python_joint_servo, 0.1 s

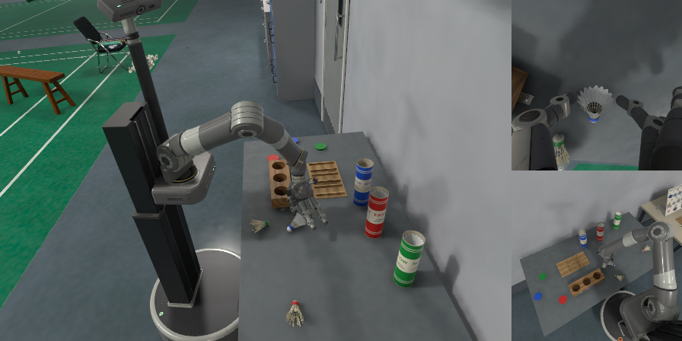R joints 23 56 42 114 119 -58 -42, 544 46 48, 6 -23 -97, 63 -75 22, 72, tips 0 -49 176, 30 125 157, 0 46 178, -30 120 161. Torso joints 777. Base. Camera 580 -1069 1133, -16 79 -59, 99 12 -9
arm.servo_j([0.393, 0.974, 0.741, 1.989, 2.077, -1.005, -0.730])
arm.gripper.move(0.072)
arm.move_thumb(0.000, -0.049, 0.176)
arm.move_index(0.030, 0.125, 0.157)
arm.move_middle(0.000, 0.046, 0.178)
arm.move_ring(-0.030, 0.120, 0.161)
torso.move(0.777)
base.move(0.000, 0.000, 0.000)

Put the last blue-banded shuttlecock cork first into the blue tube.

arm.servo_j([0.390, 0.988, 0.731, 1.987, 2.055, -0.990, -0.722])
arm.gripper.move(0.051)
arm.move_thumb(0.000, -0.038, 0.176)
arm.move_middle(0.000, 0.034, 0.178)
arm.move_ring(-0.030, 0.125, 0.157)
